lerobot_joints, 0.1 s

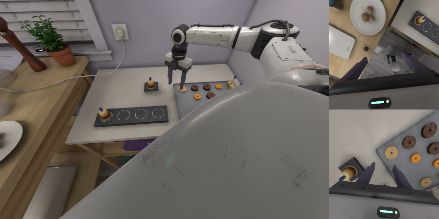R joints 84 69 -91 87 89 -83 96, 468 -446 69, 0 1 -100, -98 -22 0, 66. L joints 132 47 -110 99 119 -98 49, 428 241 317, 0 0 -100, 0 -100 0, 128. Torso joints 335. Base. Head -42 53. Camera 125 -50 516, 45 -40 -80, -67 -74 0
{"right_j1.pos": 84.1, "right_j2.pos": 68.8, "right_j3.pos": -91.5, "right_j4.pos": 87.1, "right_j5.pos": 88.6, "right_j6.pos": -82.8, "right_j7.pos": 95.6, "right_grip.pos": 52, "left_j1.pos": 132.2, "left_j2.pos": 47.0, "left_j3.pos": -109.9, "left_j4.pos": 99.3, "left_j5.pos": 119.5, "left_j6.pos": -97.6, "left_j7.pos": 49.4, "left_grip.pos": 100, "t1.pos": 335.4, "forward.pos": 0.0, "left.pos": 0.0, "turn_left.pos": 0.0, "pan.pos": -42.0, "tilt.pos": 53.0}

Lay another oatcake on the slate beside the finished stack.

{"right_j1.pos": 82.1, "right_j2.pos": 71.8, "right_j3.pos": -91.1, "right_j4.pos": 83.8, "right_j5.pos": 88.6, "right_j6.pos": -81.2, "right_j7.pos": 89.5, "right_grip.pos": 52, "left_j1.pos": 132.2, "left_j2.pos": 47.0, "left_j3.pos": -109.9, "left_j4.pos": 99.3, "left_j5.pos": 119.5, "left_j6.pos": -97.6, "left_j7.pos": 49.4, "left_grip.pos": 100, "t1.pos": 335.4, "forward.pos": -0.1, "left.pos": 0.0, "turn_left.pos": 0.0, "pan.pos": -41.9, "tilt.pos": 53.0}
